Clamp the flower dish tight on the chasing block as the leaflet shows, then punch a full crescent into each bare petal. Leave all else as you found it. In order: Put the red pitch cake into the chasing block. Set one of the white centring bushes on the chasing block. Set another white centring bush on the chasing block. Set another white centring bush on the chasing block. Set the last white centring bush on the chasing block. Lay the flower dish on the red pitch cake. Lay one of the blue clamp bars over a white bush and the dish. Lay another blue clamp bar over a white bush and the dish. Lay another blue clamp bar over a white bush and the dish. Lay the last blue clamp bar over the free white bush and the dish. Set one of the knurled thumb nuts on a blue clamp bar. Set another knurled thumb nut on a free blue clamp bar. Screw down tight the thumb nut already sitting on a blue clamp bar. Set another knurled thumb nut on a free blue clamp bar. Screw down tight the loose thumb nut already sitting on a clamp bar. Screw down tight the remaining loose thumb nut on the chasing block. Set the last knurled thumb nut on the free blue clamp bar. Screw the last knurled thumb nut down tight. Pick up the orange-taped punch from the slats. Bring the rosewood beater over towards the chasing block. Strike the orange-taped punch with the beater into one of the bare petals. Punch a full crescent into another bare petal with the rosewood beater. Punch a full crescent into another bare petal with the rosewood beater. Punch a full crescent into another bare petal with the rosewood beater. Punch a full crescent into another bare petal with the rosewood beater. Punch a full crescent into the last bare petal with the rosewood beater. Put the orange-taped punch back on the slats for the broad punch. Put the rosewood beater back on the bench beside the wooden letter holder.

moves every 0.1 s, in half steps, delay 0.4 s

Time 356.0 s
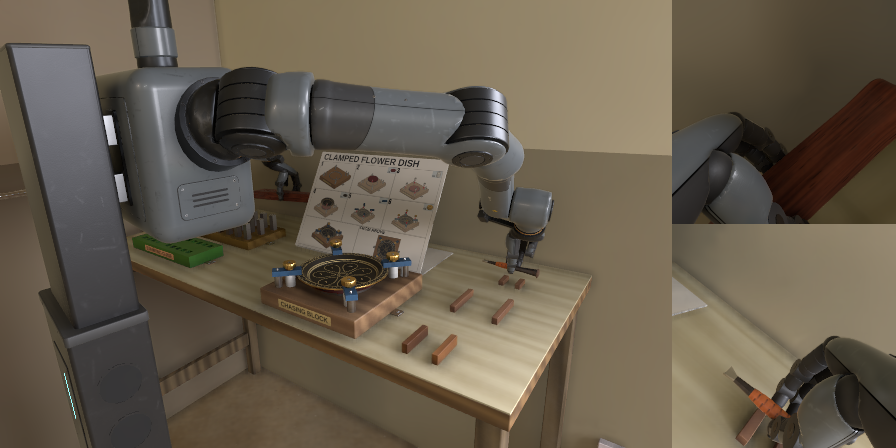C517 R598603494493599516548490587006t517537623i525562624m506558624r486543556e544514403 L454590638493600503436497423047t517485624i526421625m506420625r486457556e380524554

hold
hold
hold
R499510498499502498500 L498508501507502502500
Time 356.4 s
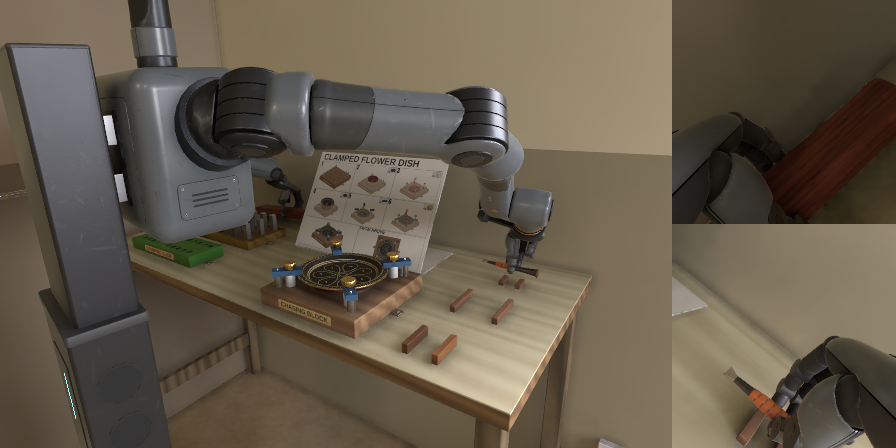C517 R598603494493599516548490587006t517537623i525562624m506558624r486543556e544514403 L455604639492600503436498423047t517485624i526421625m506420625r486457556e386531553

R497520499499504496500e500486519 L496518501510504503500
R496520501499504496500e500484523 L496520499508504504500
R498516501499502496500 L497516499507502502500
R499514498 L497514499
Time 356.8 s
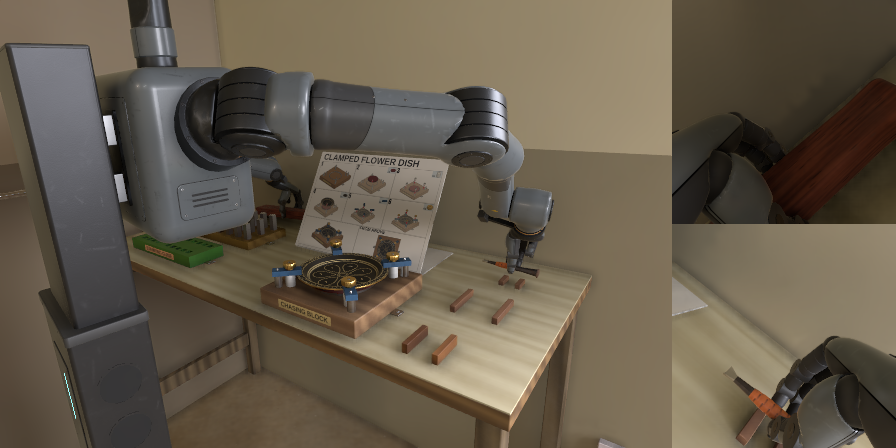C517 R598603494493598516548490587006t517537623i525562624m506558624r486543556e544514403 L455604639492600504436498423047t517485624i526421625m506420625r486457556e386531553

R499512498t504527487i500489496m500485492 L499512498t503467491i499517497m500518495
R499508498t501510497i500496499m500495498 L499504498t501488499i500506500m500506499
Rt500499500i500501500m500501500 Lt500501500i500499500m500499500
Rt500499500i500501500m500501500 Lt500501500i500499500m500499500
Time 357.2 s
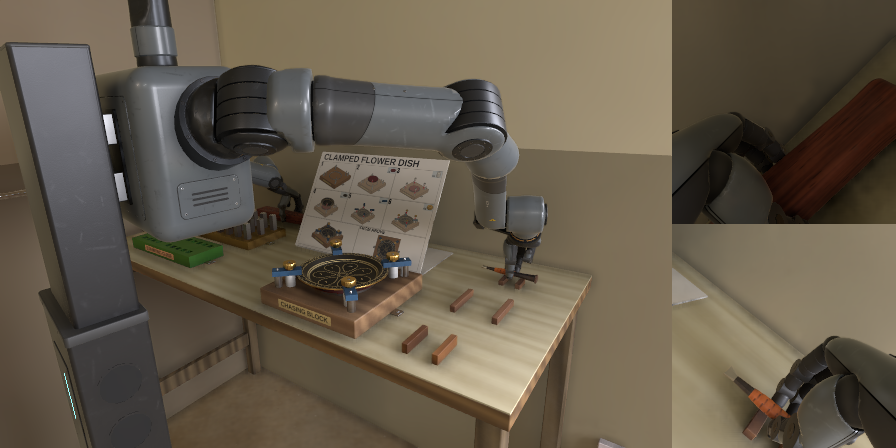C517 R597608494495599515549490586006t517537623i525562624m506558624r486543556e544512407 L454609640491599510434501425047t517485624i526421625m506420625r486457556e386533552

Rt500499500i500502500m500501500 L500500500t500501500i500498500m500498500
Rt500499500i500502500m500502500 Lt500501500i500498500m500498500
Rt500493499i501506500m500505499r500499502 Lt500505500i501495500m500495500r500501502
Rt500490500i501508501m500508500r500499505 Lt500509499i501492500m500493499r500501505
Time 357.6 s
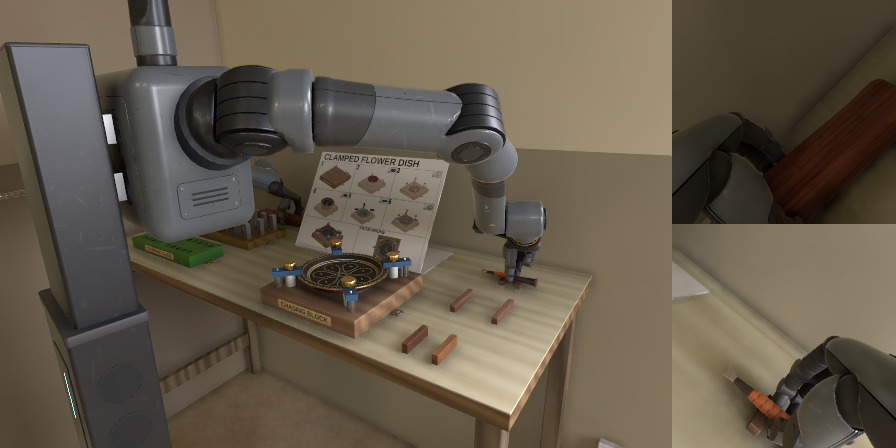C517 R597609494496599515549489586009t517536623i525563624m506559624r486543556e544513408 L454610640491599510434502425050t517486624i527421625m506419625r486457556e386535552

Rt500492500i501506500m500506500r500499505 Lt500506500i500495500m500496500r500503507
Ri500502501m500503501r500499505 Lt500502500i500499500m500500499r500502507
Ri500498500r500499505 Lt500499500m500502500r500501505
Ri500497500r500499505 Lt500498500r500500503
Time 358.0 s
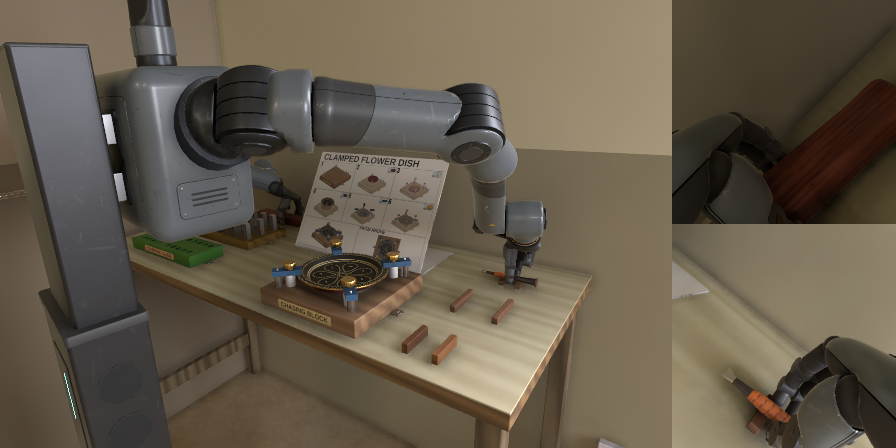C517 R597609494496599515549489586015t517533623i525566624m506562624r486543557e544513408 L454610640491599511434502425055t517489624i527417625m506416625r486457557e387535552

hold
Lr500500501
Ri500499500
R500494500 L500494500
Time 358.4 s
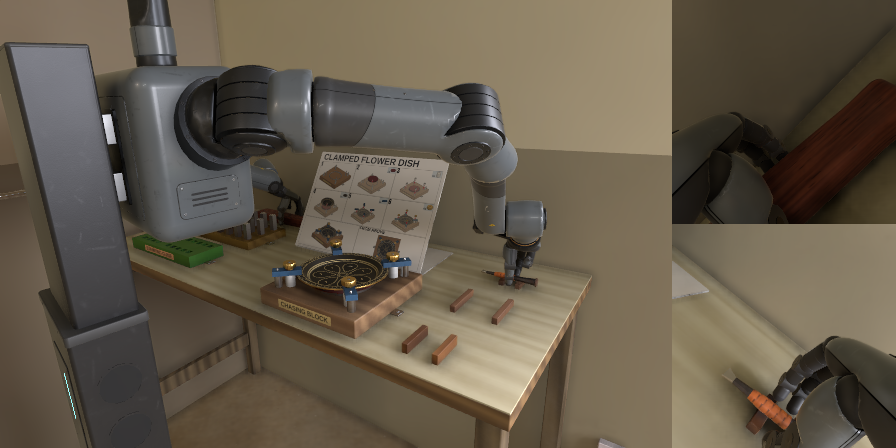C517 R597609494496599515549489586028t517525623i526571625m506568625r487541563e544513408 L454611640491599511434502425064t517494624i527413625m506413625r487460565e387535552

R495472493 L500466500
R488444483 L497436499
R479420476e500442441 L490410489
R473406471 L482398479
R472402469 L474396467e437430497
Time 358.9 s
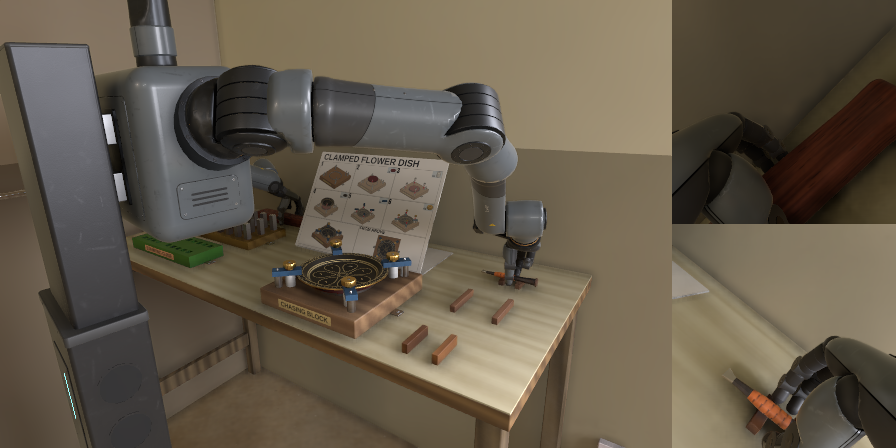C517 R597609494496599515549489586027t517525623i525568625m506568625r487541566e544513408 L454610640491599511434502425063t517493624i527413625m506414625r487460566e386535552

R476402473 L470400462e437418490
R478422478 L471420466
R484442484 L476444474
R491468493 L487470488
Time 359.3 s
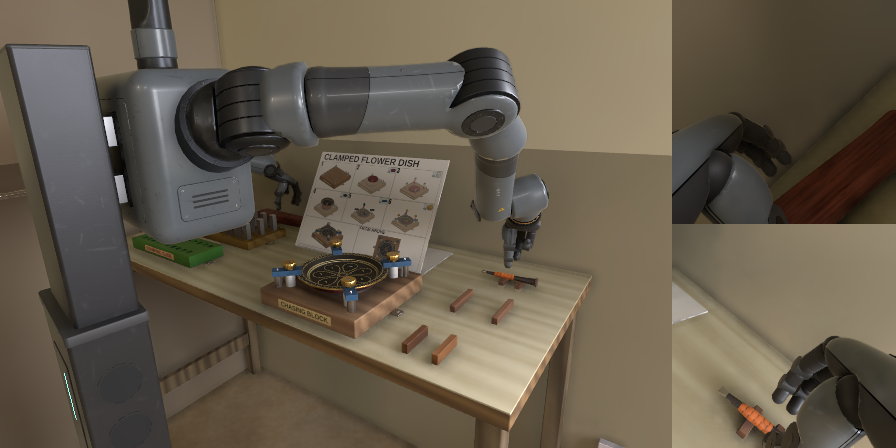C517 R594594489496599514550489586027t517525623i525568625m506568625r487541566e544501397 L452593638491599511434502425063t517493624i527413625m506414625r487460566e377526553

hold
L502500499
hold
hold
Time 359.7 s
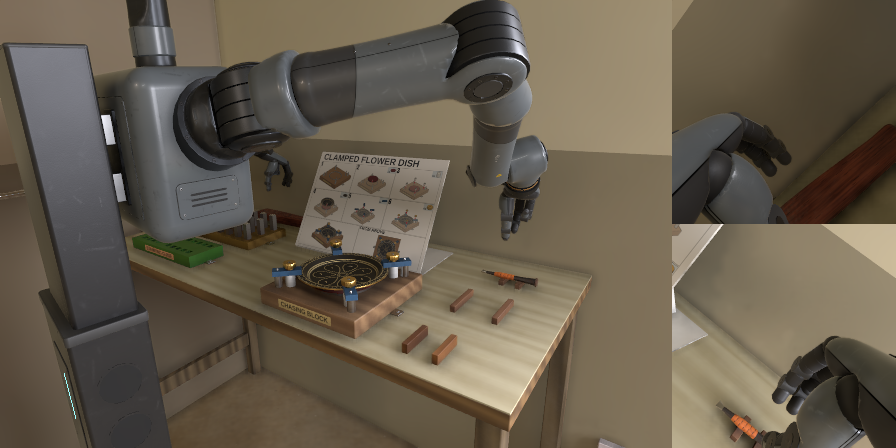C517 R590576484497599515549489586027t517525623i525568625m506568625r487541566e541491386 L446575630491599511434502425063t517493624i527413625m506414625r487460566e366511550

hold
hold
L498500501
hold
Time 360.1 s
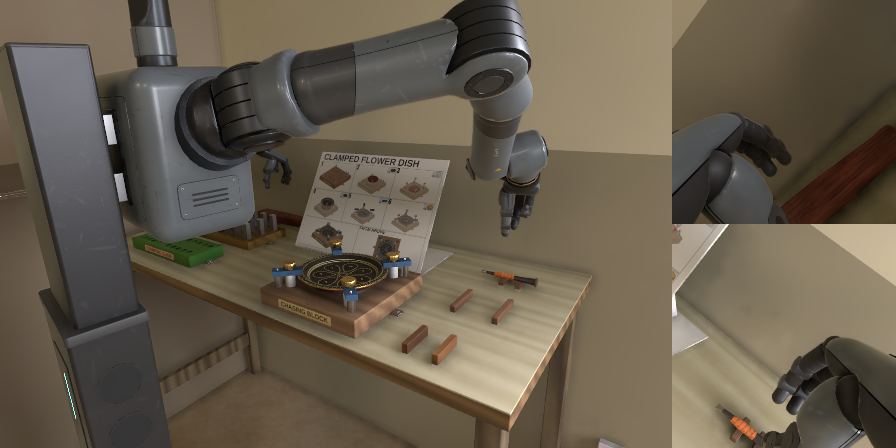C517 R589575484496599515549489586027t517525623i525568625m506568625r487541566e541490386 L446574630491599511434502425063t517493624i527413625m506414625r487460566e365510550

hold
hold
hold
hold
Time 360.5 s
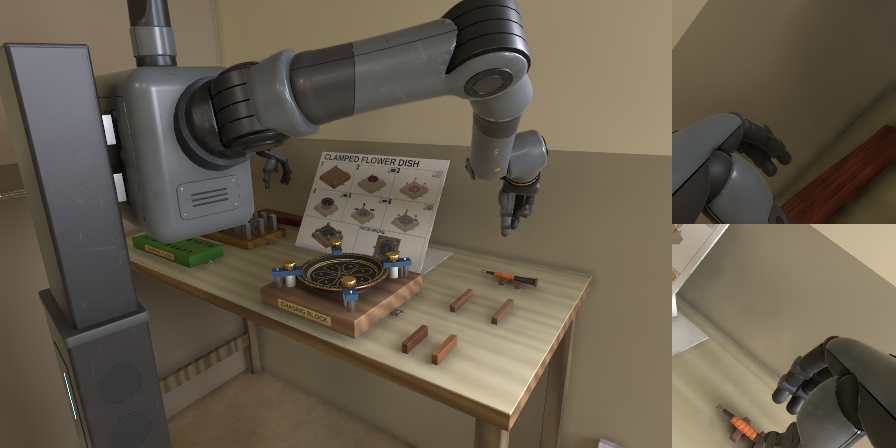C517 R589575484496599515549489586027t517525623i525568625m506568625r487541566e541490386 L445574630491599511434502425063t517493624i527413625m506414625r487460566e365510550

hold
hold
hold
hold
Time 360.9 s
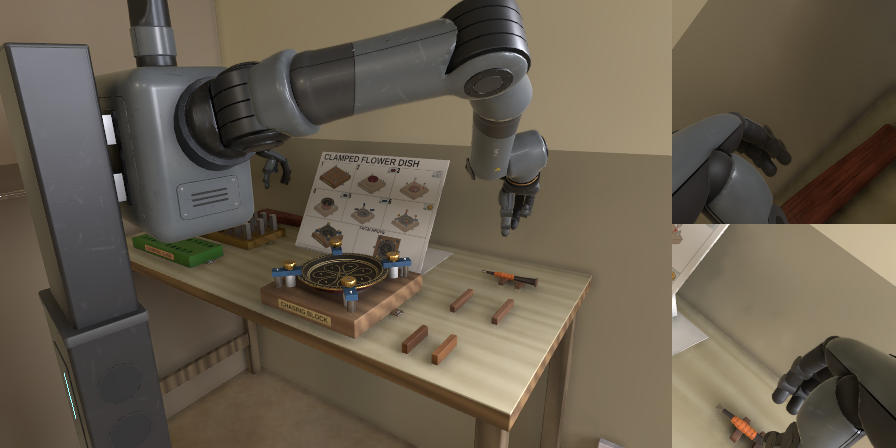C517 R589575484496599515549489586027t517525623i525568625m506568625r487541566e541490386 L445574630491599511434502425063t517493624i527413625m506414625r487460566e365510550

hold
hold
hold
hold
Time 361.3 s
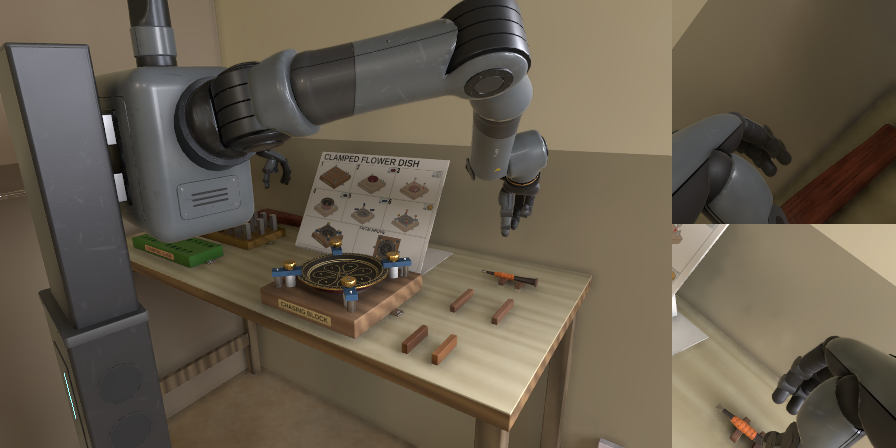C517 R589575484496599515549489586027t517525623i525568625m506568625r487541566e541490386 L445574630491599511434502425063t517493624i527413625m506414625r487460566e365510550

done
